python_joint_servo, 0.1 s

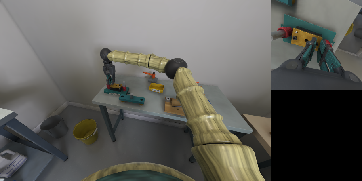R joints 101 10 86 73 101 91 -100, 831 132 952, 0 0 -100, 30 95 0, 14. Torso joints 524. Camera 136 -9 1384, 78 -8 -62, -10 -99 0
arm.servo_j([1.763, 0.179, 1.500, 1.283, 1.758, 1.590, -1.738])
arm.gripper.move(0.014)
torso.move(0.524)

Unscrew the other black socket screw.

arm.servo_j([1.780, 0.180, 1.470, 1.290, 1.774, 1.570, -1.291])
